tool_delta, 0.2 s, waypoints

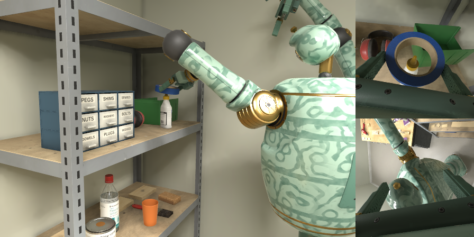R 386 -239 1037, -37 81 -45, 4 50 87, 110. L -32 22 1203, -68 47 57, 65 1 76, 109. Camera 629, 0 13 99, 100 -2 0

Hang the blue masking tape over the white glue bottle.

R501500500500501500500 L455499534499489500491
